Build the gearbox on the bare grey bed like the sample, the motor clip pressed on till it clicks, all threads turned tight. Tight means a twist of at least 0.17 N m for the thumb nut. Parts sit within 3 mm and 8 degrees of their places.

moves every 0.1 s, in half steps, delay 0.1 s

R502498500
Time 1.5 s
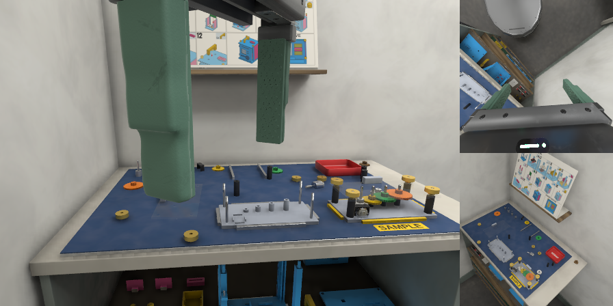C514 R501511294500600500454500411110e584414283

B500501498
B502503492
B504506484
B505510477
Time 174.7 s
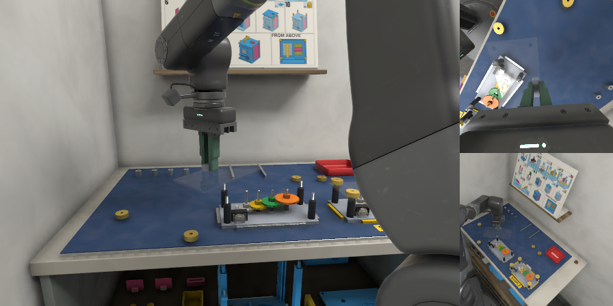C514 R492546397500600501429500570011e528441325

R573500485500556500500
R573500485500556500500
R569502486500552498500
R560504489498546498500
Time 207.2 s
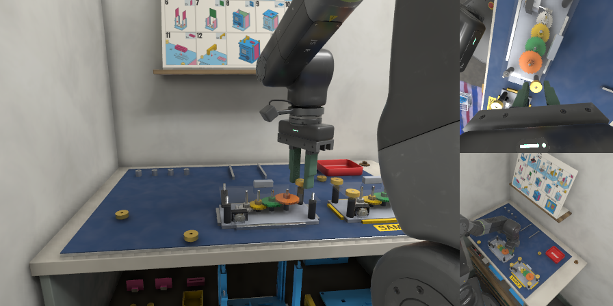C514 R538554394500600500440500580030e542438321

R500500498500384502500
R502498500500384500500
R502498500500386500500
R500500500500386500500
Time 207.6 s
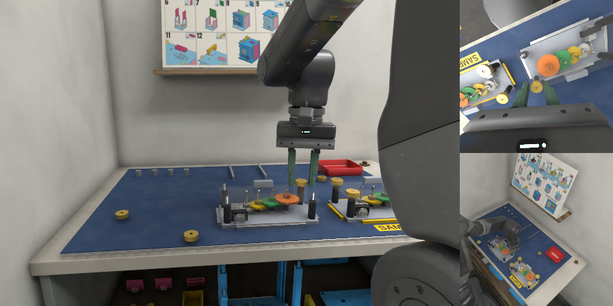C514 R538554394500600500400500507030e543438321

R500500498500384500500
R500500498500384500500
R500498498502384500500
R500498498502384500500
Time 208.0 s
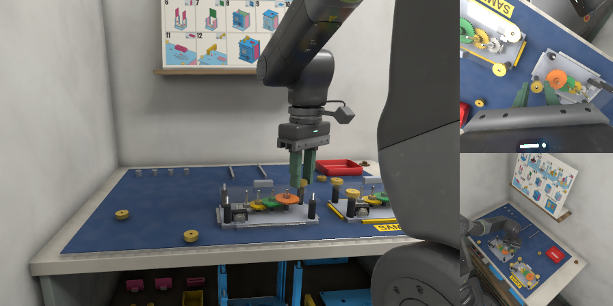C514 R538554394500600500429500430030e542438321

R500500498500386500500
R502500500500386500500
R502500500500384500500
R500498498500392500485
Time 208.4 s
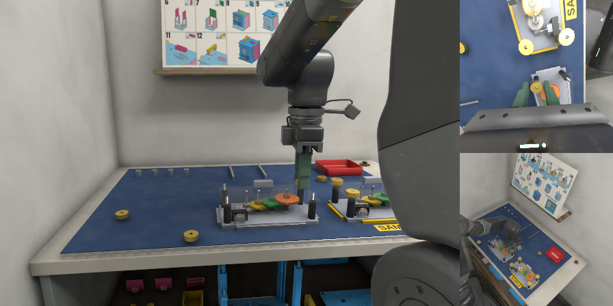C514 R538554394500600500507500400030e542438321

R500498498500430500500
R500500500500480500500
R500500500500544500500
R500500500500594500500
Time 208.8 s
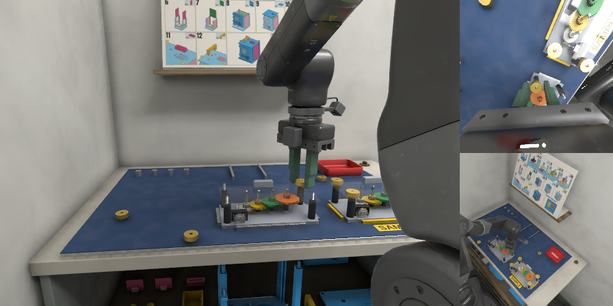C514 R538554394500600500555500416030e542438321

R500498500500616500500
R500498500500618500500
R500498500500618500491
R500498500500620500500
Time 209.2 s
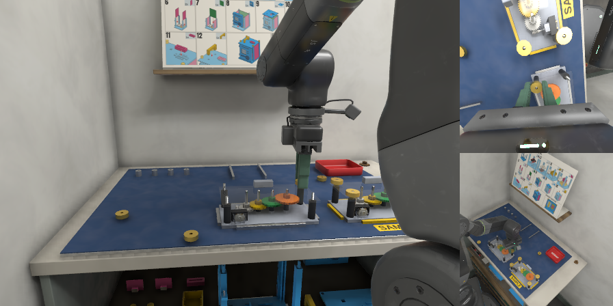C514 R538554393500600499481499402022e542438321

R500498500500620500500
R502498500500620500500
R502498500500620500500
R502498500500620498500
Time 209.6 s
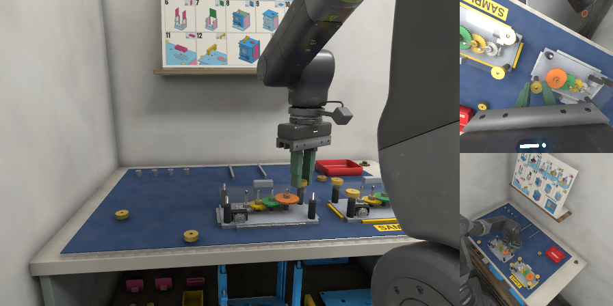C514 R538554393500600500412499453022e542438321

R502498500500618498500
R502498500500618500500
R502498500500620500500
R502498500500620500500
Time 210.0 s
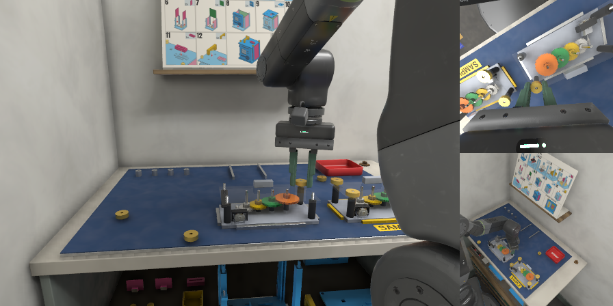C514 R538554393500600500408500538022e542438321

R502498500500620500500
R502498500500620500500
R502498500500620500500
R502498500500612500500
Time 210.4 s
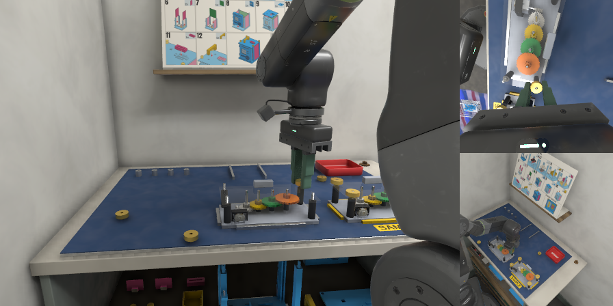C514 R538554393500600500471500596022e542438321

R502498500500572500500
hold
R502498500500508500500
hold
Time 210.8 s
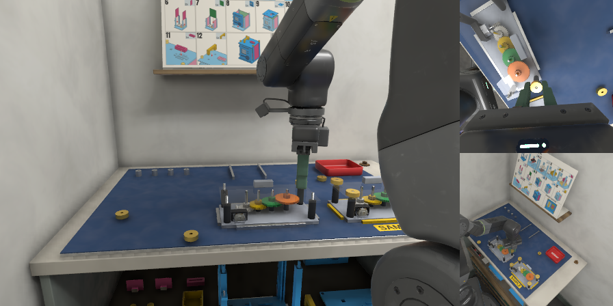C514 R538554393500600500523500597023e542438321

hold
R502498500500526500500
R502498500500546500500
R500500500502536500500
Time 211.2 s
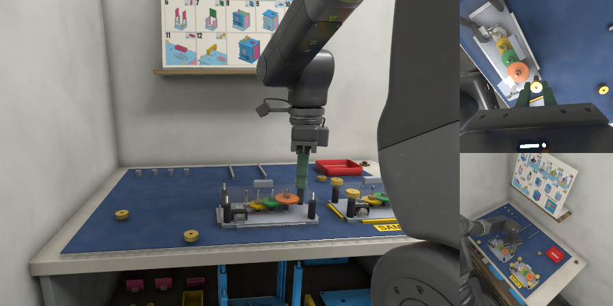C514 R538554393500600499530501595023e542438321

hold
hold
R500498502500502500500
hold
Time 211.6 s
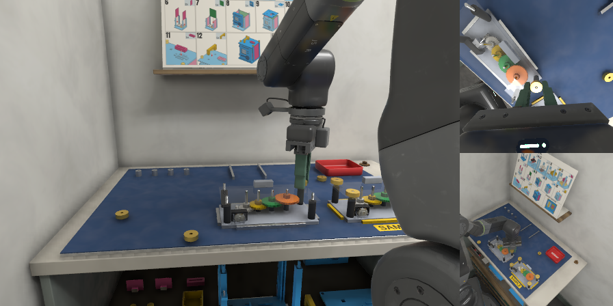C514 R538554393500600500544500590024e543438321

hold
R500500500500500500510
R500500500500500500507
hold
hold
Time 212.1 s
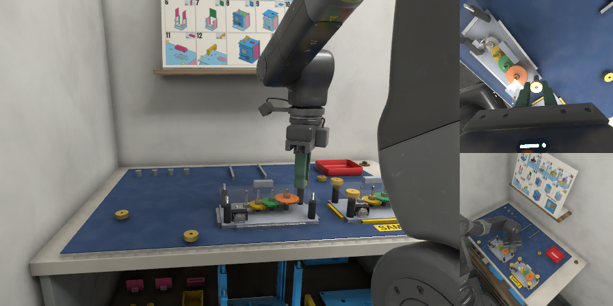C514 R538554393500600500545500589024e542438321

R502496498
R502482498
R502468502500494500500
R510466518500468500500
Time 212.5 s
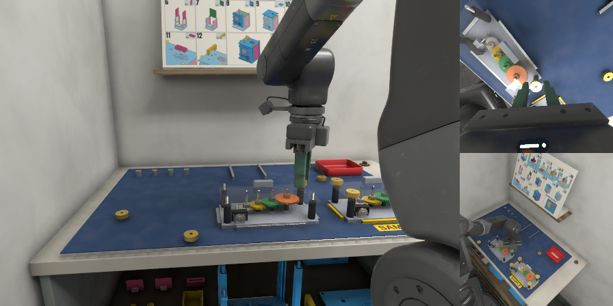C514 R538552394500600500545500589031e543438320

R521474533500436500506
R533492549500412500500
R538508558500398500500
R537518562500392500500
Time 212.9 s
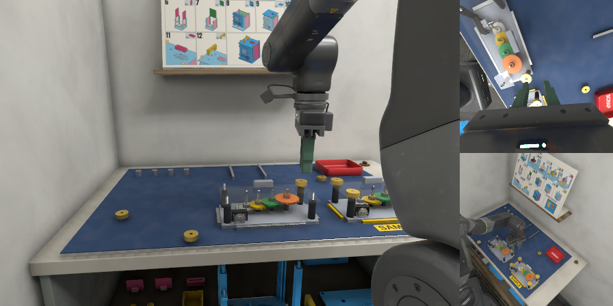C514 R542547400500600500505500600031e543438323

R537520562502390500500
R539520562502390500500
R540520560500392500500
R540522560500392500500
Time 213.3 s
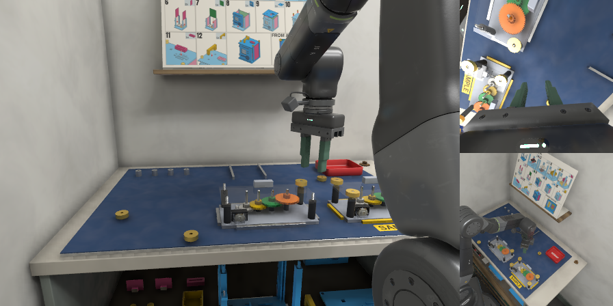C514 R550551414500600500431500573037e544442336

R537522562502392500500
R536520558502396500500
R533520551502406500500
R525520538502430500500
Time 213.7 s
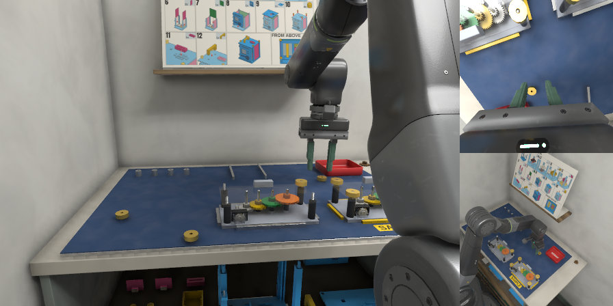C514 R558556427499600500400499502037e547449350

R515518522502454498500
R507510509500478498500
hold
R500498498502500500500
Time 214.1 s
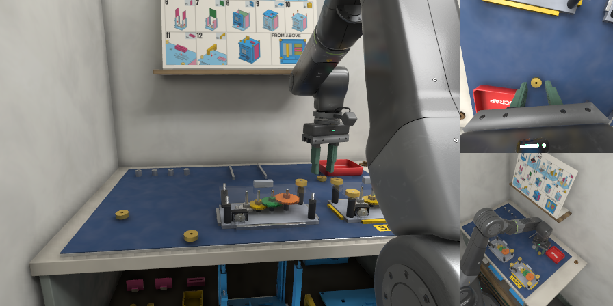C514 R562560433500600500406500465037e548452356

R500498498502500500500
R500498498
R500500498
R500508498
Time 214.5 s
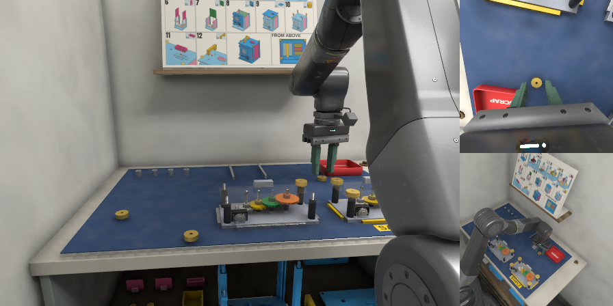C514 R562560433500600500406500465037e548452356

R500520498
R500524498
R501522496500500500463
hold
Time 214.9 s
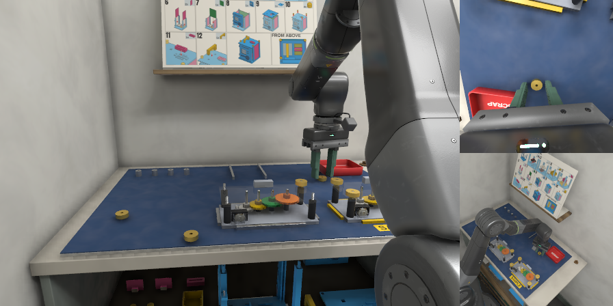C514 R562564433500600500406500465037e548453358

R500502498
hold
hold
R500492498
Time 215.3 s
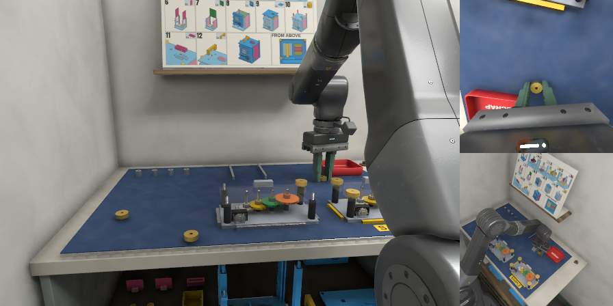C514 R562566433500600500406500465024e548454358

R499482496500496500500
R501466480500474500500
R504452460500446500500
R507444442500424500500
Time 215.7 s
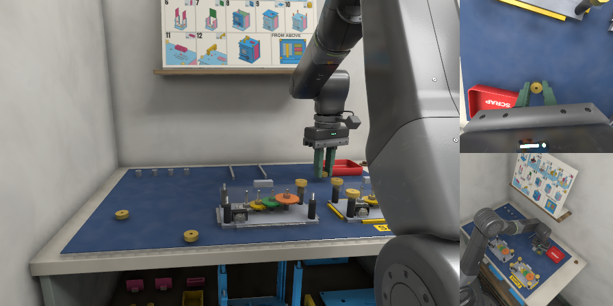C514 R562561431500600500412500453024e548452356

R504444430500408500500
R499450427500402500500
R490460428500400500500
R482472431500400500500
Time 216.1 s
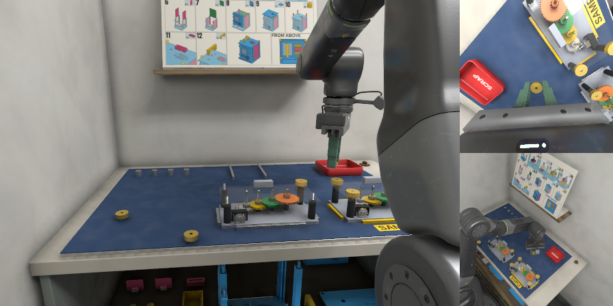C514 R563550416500600500461500408024e548444340

R474480431500400500500
R466490432498400500500
R459498433498398500500
R457500435500398500500
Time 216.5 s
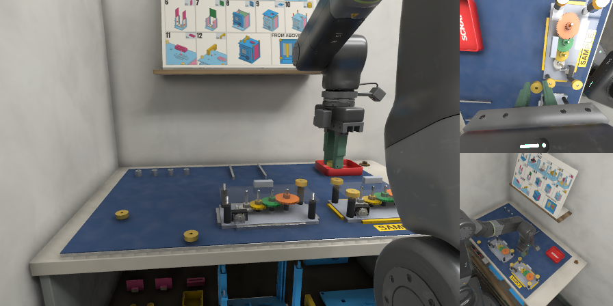C514 R556546402500600500534500406024e547439326

R457500435500400502500
R457502433500400502500
R457502435500402502500
R460502440500408500500
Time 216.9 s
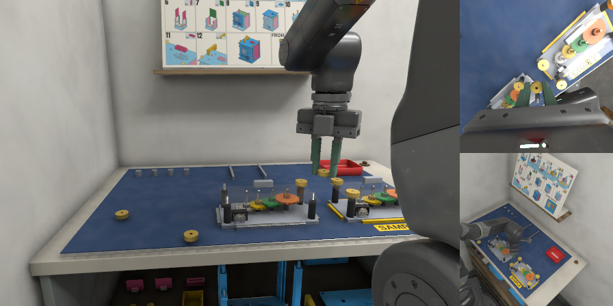C514 R547547388500600500589500455024e546436313

R465506446500418500500
R473510462500440500500
R483510475500462502500
R494506489498480502500
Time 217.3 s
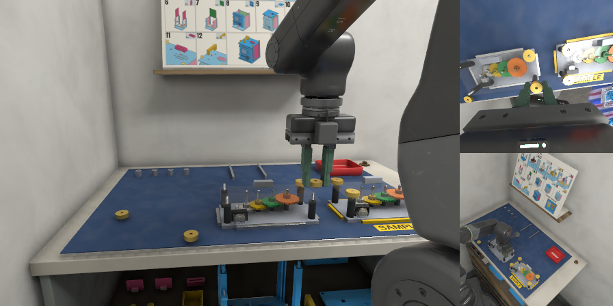C514 R540548378501600500600499506024e547435304

hold
R500500500
hold
hold
R500504500
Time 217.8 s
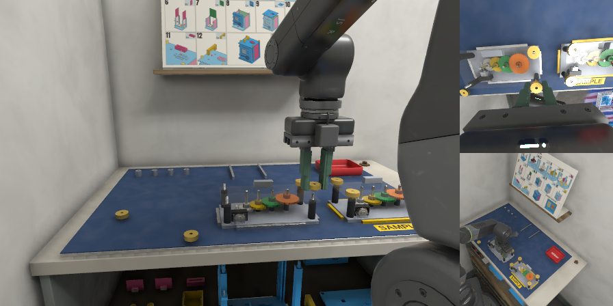C514 R539549377500600499599500512024e547435303

R500508502
R500512502
R502516500
hold
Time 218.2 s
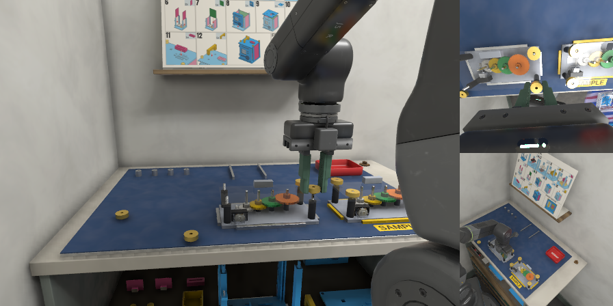C514 R539551377500600499599500512024e547435305

R500504498
R500500500
hold
hold
R500502498
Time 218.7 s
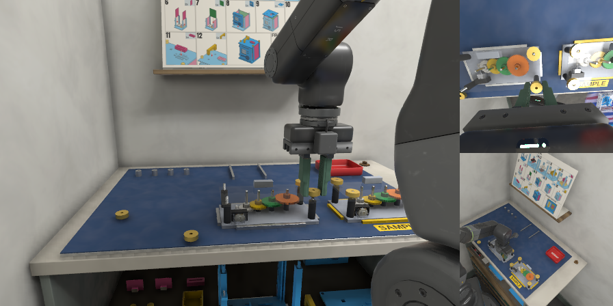C514 R539552377500600499599500512024e546435306

R500504498500508500500
R500504500500550500500
R502500500500594500500
R502500500500614500500
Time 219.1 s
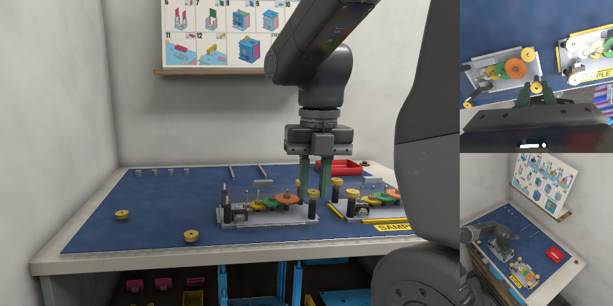C514 R539553377500600499599500487024e546436306

R500500500500618498500
R500500500500620498500
R500500500500620500500
R500500500500620500500
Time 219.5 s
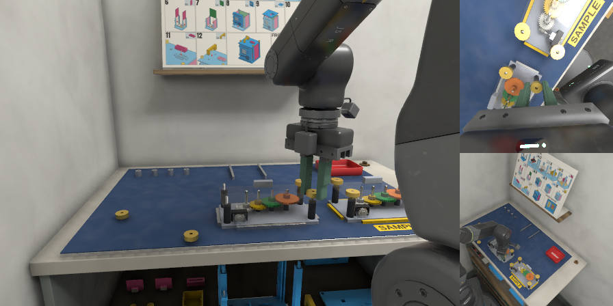C514 R539553377500600500553500415024e546436306

R500500502500618500500
R500500502500618500500
R500500502500620500500
R500500502500620500500
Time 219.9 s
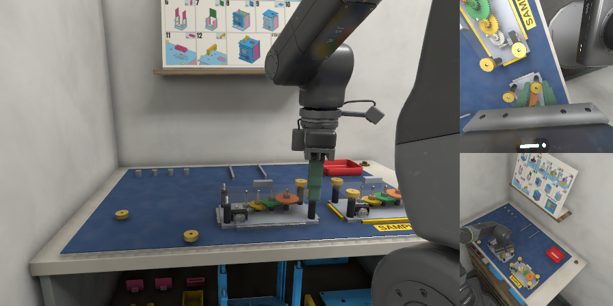C514 R539553377500600500468500405024e546435306

R500500502500620500500
R500500502500620500500
R500500502500620500500
R501500504500618500500
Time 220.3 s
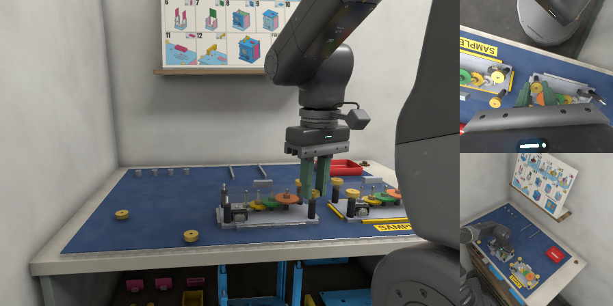C514 R539553377500600500406500465024e546435306

R501500504500618500500
R501502504500620500500
R502502502500620500500
R502502502500620500500
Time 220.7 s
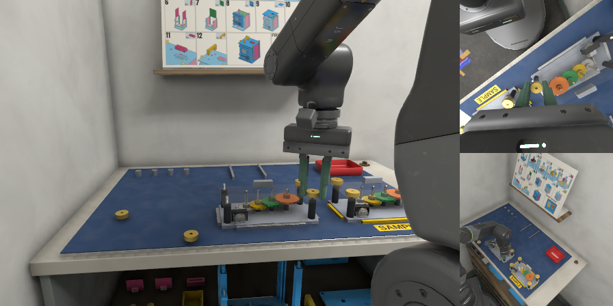C514 R539553377500600500414500550024e546436306

R502502502502620500500
R502500502500618498500
R504500503500618498500
R504500503500620500500
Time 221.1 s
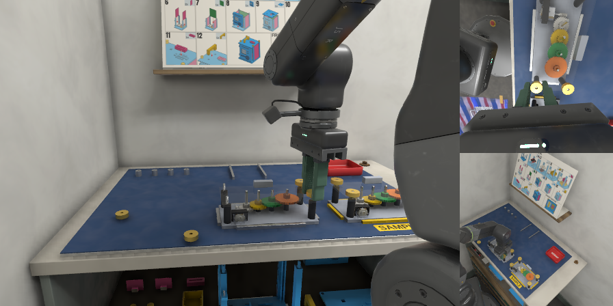C514 R539553377500600500484500599024e546436306

R504500503500620500500
R504500501500620498500
R504500501500610498500
R502500500500570500500
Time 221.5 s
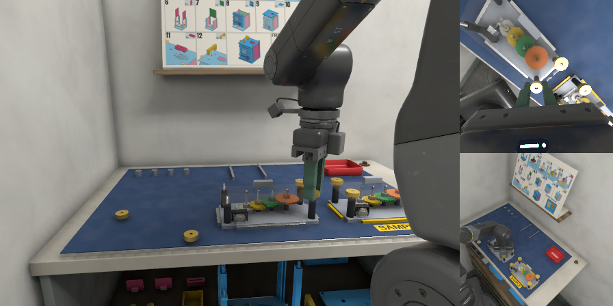C514 R539553377500600500566500575024e546436306

R502500500500526500500
hold
hold
R502500498500502500510
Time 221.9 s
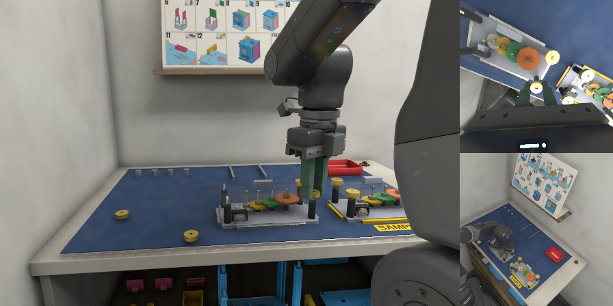C514 R539553377500600500580500559024e546436306

R502500498500494500507
R502500498500454500500
R502500498500410500500
R502500500500390500500
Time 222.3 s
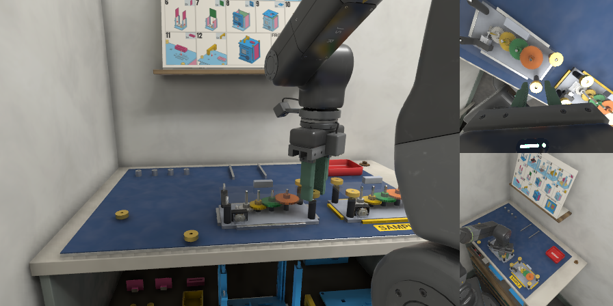C514 R539553377500600500565500576034e546435306

R500500500500386500500
R500500500500386500500
R500500498500386500500
R500500500500386500500
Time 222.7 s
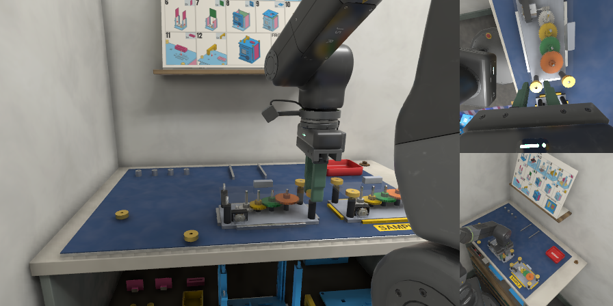C514 R539553377500600500487500599031e546436306

R500498500500384500500
R500498500500384500500
R500500498500386500500
R500500500500386500500
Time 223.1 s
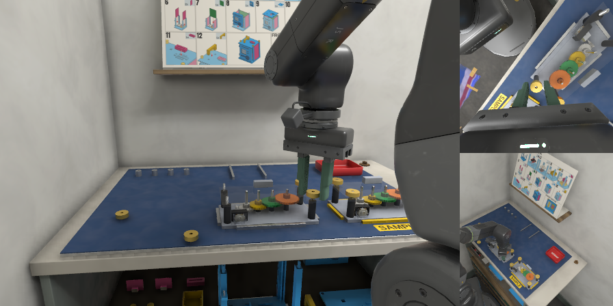C514 R539553377500600500416500555031e546436306

R502500500500386500500
R502500500500386500500
R500500498500386500500
R500500498500386500500
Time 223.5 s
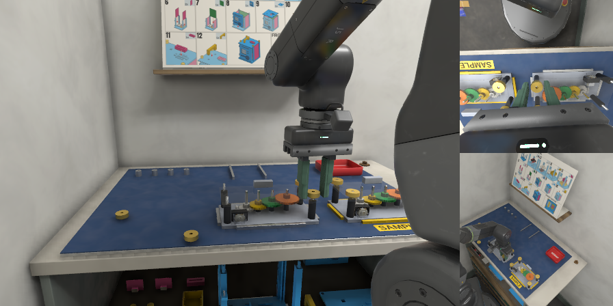C514 R539553377500600500404500474031e546436306

R500500500500386500500
R500500500500386500500
R500498500500386500500
R500498498500384500500
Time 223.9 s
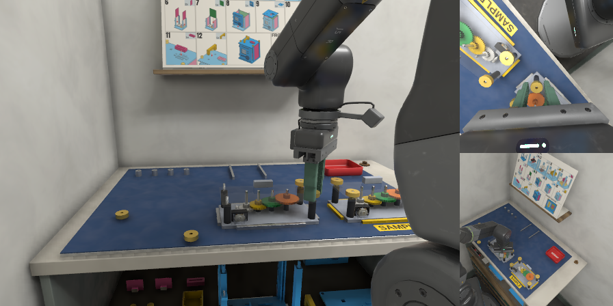C514 R539553377500600500456500410031e546436306

R502500500500384500500
R502500500500386500500
R500500500500386500500
R500500500500386500500
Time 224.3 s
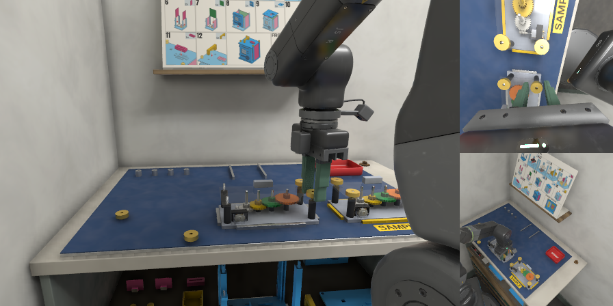C514 R540553377500600500539500408031e546436306

R500500500500394500484
R500498500500432502500
R500498498500480502500
R502500498500540500500
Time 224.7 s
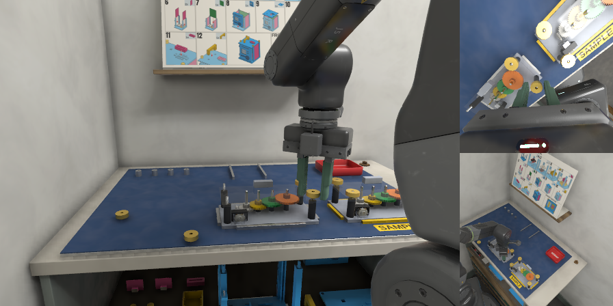C514 R539553377500600500585500447023e546436306

R502500500500588498500
R500500500500610500500
R500500500500614500491
R500500500500616500500
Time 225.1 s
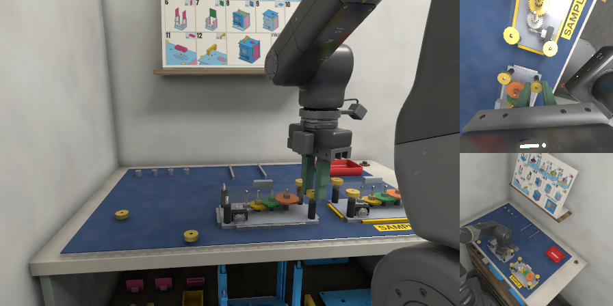C514 R539553377500600500537500407022e546436306

R500500500500616500500
R500500500500614500500
R500500500500614500500
R500500500500614500500
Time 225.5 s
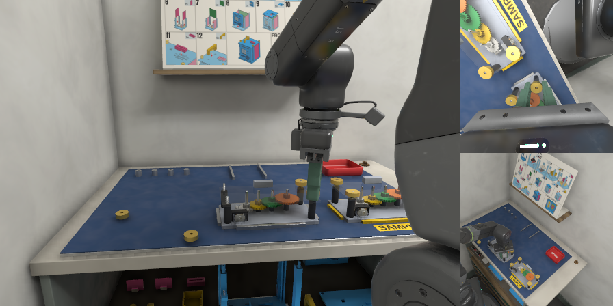C514 R539553377500600500454500411022e546435306

R500500500500614500500
R500500502500614500500
R502500502500616500500
R502500502500616500500
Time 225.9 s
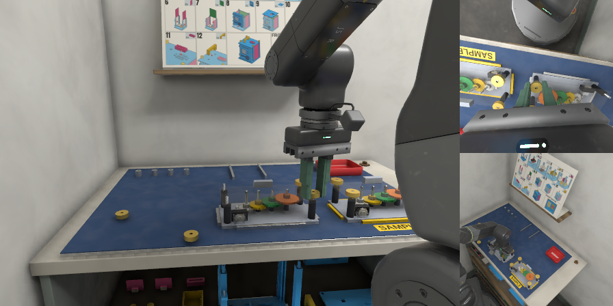C514 R539553377500600500403500475022e546435306

R502500502500614500500
R502500502500614500500
R502500502500614500500
R502500502500614500500
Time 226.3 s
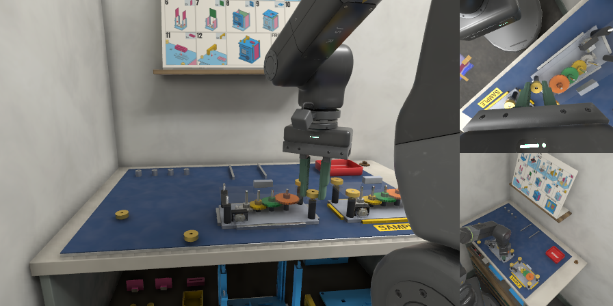C514 R539553377500600500418500557022e546435306

R502500500500614500500
R502500500500616500500
R502500500500616500500
R504500501500614500500
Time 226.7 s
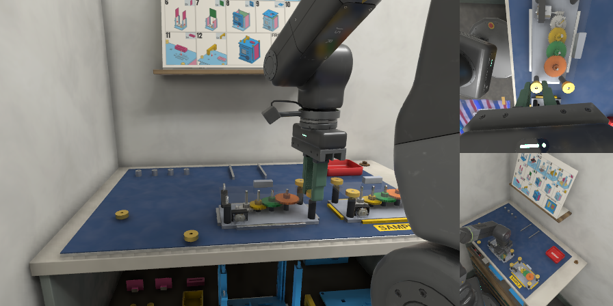C514 R539553377500600500489500599022e546435306

R504500501500614500500
R502500500500614500500
R502500500500606500500
R502500498500568500500
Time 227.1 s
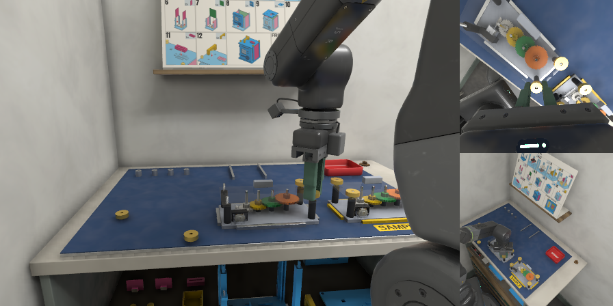C514 R539553377500600500566500575022e546436306

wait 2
R502500498500500500500
hold
R502500498500500500510
R502500498500500500508
R502500498500494500500
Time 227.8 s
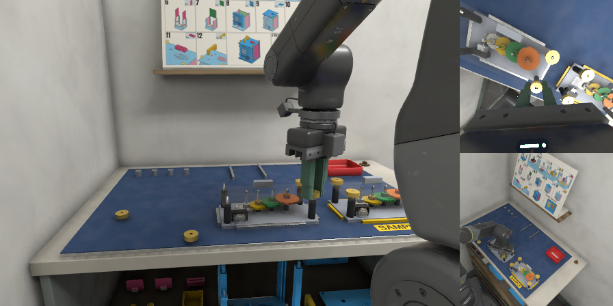C514 R539553377500600500581500559022e546435306

R502500498500454500500
R502500498500410500500
R502500500500390500500
R500500500500386500500
